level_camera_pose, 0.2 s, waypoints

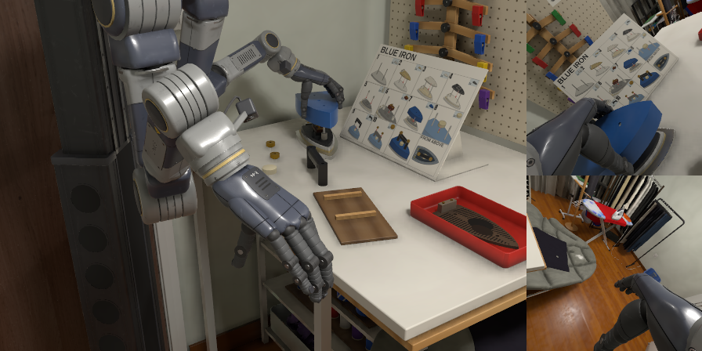R 4 401 617, 0 100 0, 88 0 -48, 96, tips 15 -12 123, 21 106 124, 4 106 125, -13 107 122, -28 104 102. L 143 505 1578, 20 98 5, -97 20 -15, 88, tips 15 7 124, 21 -94 126, 4 -98 125, -12 -102 122, -28 -93 108. Base. Camera 1441, -2 41 91, 100 4 0
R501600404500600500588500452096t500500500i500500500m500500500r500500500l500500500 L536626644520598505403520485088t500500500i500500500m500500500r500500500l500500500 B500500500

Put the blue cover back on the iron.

L536628644520598506403521485073t498458501i499522500m501516499r500508501 B501500500
